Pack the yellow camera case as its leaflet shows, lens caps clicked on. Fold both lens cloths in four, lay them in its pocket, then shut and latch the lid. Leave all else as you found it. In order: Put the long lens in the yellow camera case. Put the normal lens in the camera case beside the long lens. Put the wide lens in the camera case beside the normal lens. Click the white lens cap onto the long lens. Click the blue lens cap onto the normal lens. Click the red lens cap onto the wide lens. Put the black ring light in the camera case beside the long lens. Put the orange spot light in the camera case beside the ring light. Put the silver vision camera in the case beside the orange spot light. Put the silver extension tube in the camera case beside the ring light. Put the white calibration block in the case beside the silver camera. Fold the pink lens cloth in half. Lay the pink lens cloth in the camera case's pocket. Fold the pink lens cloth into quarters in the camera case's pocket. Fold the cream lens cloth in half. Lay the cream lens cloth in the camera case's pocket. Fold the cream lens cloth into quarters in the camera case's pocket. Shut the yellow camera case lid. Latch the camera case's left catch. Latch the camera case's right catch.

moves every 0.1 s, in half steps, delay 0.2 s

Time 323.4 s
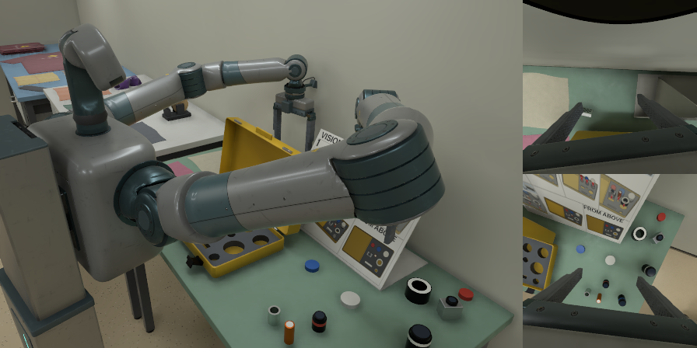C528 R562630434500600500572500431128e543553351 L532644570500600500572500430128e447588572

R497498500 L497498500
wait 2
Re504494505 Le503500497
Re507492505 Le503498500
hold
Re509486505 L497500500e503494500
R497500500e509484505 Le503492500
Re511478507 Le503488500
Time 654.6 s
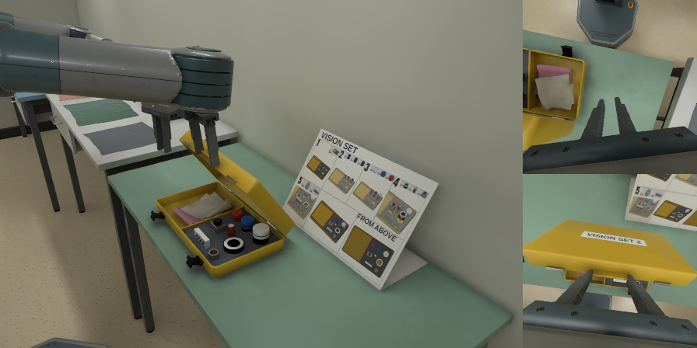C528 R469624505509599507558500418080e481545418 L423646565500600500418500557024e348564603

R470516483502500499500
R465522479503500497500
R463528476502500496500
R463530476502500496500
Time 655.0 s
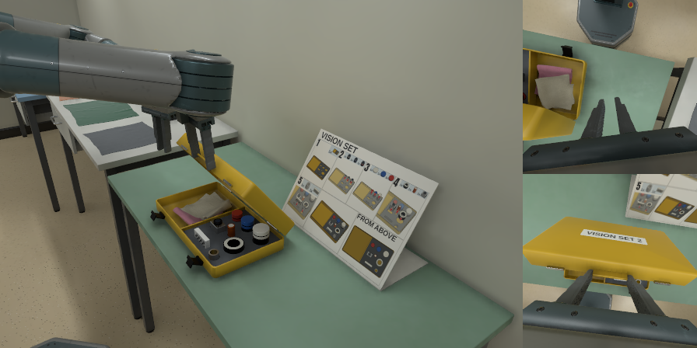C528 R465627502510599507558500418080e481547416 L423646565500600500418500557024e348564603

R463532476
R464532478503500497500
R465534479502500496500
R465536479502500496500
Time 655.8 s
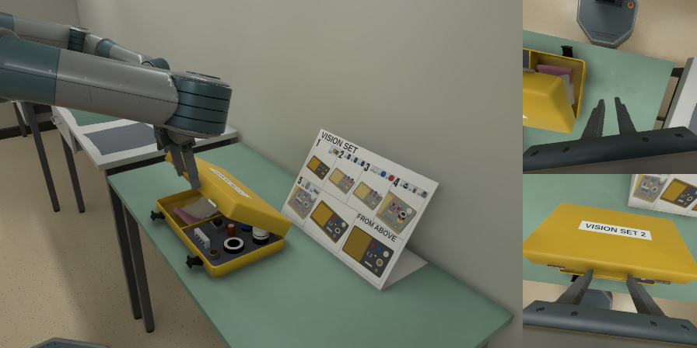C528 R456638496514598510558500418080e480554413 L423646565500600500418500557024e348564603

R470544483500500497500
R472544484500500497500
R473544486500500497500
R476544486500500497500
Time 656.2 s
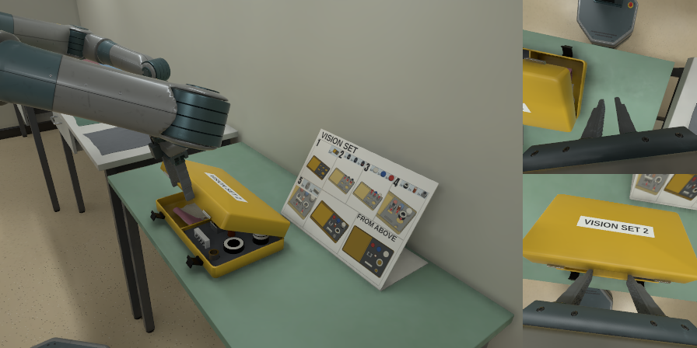C528 R452646493516598512558500418080e479561411 L423646565500600500418500557024e348564603

R476546486500500497500
R477546488
R478548489500500497500
R480548488
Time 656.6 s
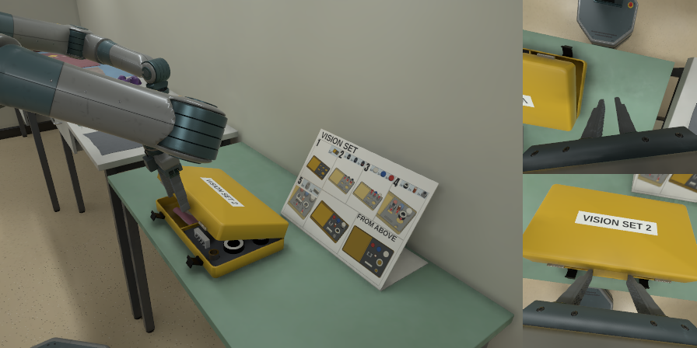C528 R449653491518597513558500418080e477566410 L423646565500600500418500557024e348564603

R481550490500500497500
R482548491
R484544493
R488538494500500500500
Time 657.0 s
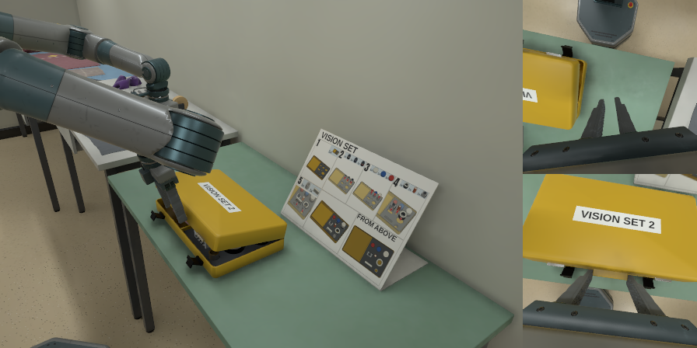C528 R447661489520597514558500418080e475572410 L423646565500600500418500557024e348564603

R489530496500500500500
R490520498
R493510498
R493504498
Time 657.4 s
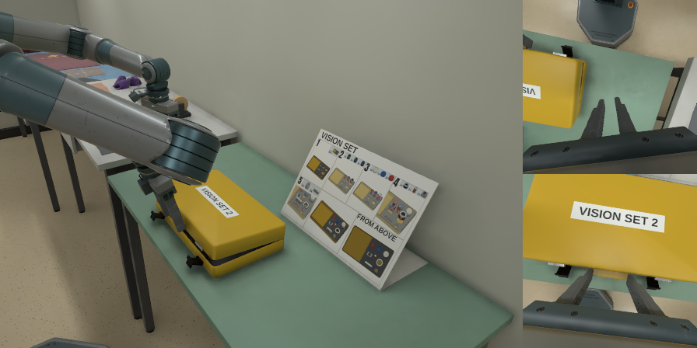C528 R446667489520597515558500418080e474575410 L423646565500600500418500557024e348564603

hold
hold
hold
hold
R493500501
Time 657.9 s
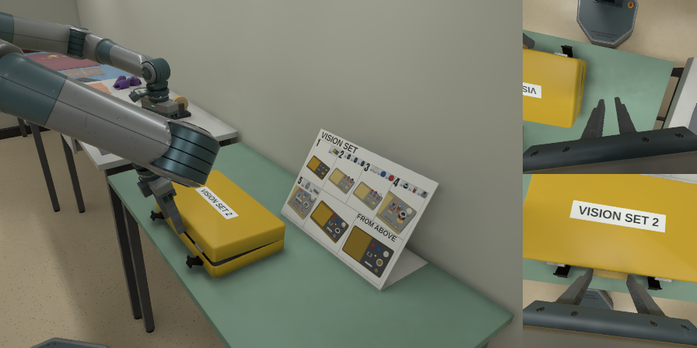C528 R446668489520597515558500418080e474576410 L423646565500600500418500557024e348564603

R493504501e499498511
R493506501e499498511
R493506501500502500500
R493506501
R493506501
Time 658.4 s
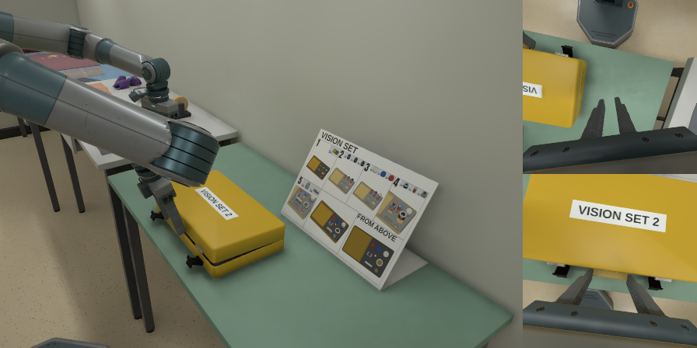C528 R446669489520597515558500418080e473576410 L423646565500600500418500557024e348564603

R493506501
R493506501
R493506501
R493506501
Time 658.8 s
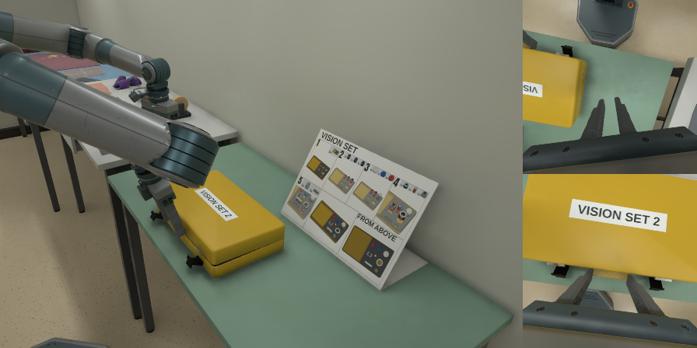C528 R446670489521597515558500418080e473577410 L423646565500600500418500557024e348564602

R493506501
R493506501
R493508501499500498500
R493506501
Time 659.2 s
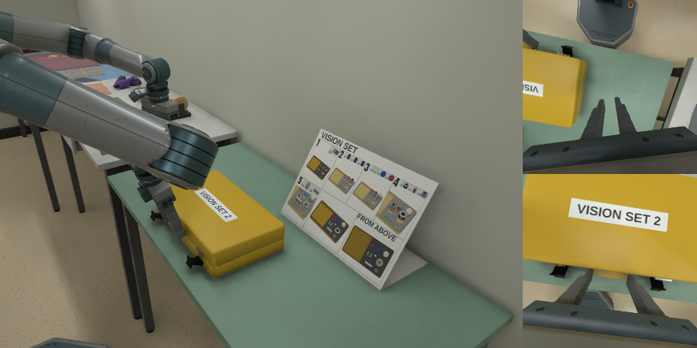C528 R446672488521597515557500418080e473577410 L423646565500600500418500557024e348564602

R493506501
R496498501
hold
hold
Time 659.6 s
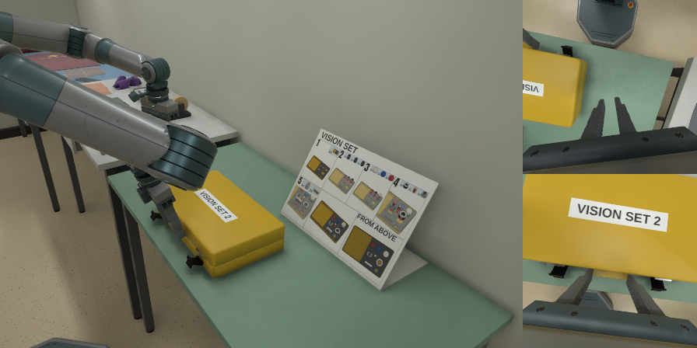C528 R446672488522596515557500418080e472578411 L423646565500600500418500557024e348564602

hold
hold
hold
R497498500500500500500
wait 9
R497498500500500500510
R497498500500500500509
